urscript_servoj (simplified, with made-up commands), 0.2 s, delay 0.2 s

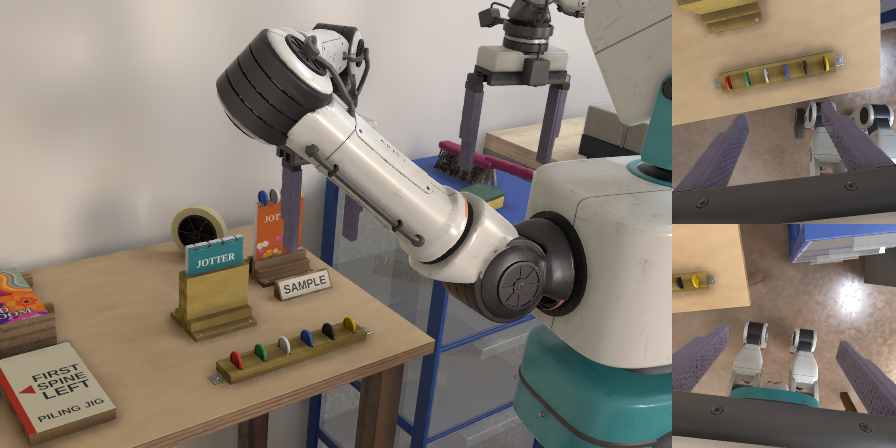R joints 133 8 -96 82 -48 97 -106, 372 14 295, 0 0 -100, 0 -100 0, 128. L joints -9 128 24 117 -51 84 -133, 347 318 207, -1 0 -100, 19 -98 0, 87. Torso joints 270. Base. Camera -584 712 671, 84 -37 -40, -38 -92 8
right: servoj([2.3273, 0.1481, -1.6731, 1.4359, -0.8319, 1.6876, -1.8476])
right: rq_move(0)
left: servoj([-0.1526, 2.2366, 0.4249, 2.0379, -0.8834, 1.4682, -2.3258])
left: rq_move(83)
set_torso([0.270])
set_base([0.000, 0.000, 0.0000])

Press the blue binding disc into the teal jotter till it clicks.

left: servoj([-0.3725, 2.2425, 0.3657, 2.0934, -1.0544, 1.2040, -2.2266])
left: rq_move(206)
set_base([0.000, 0.000, 0.0003])
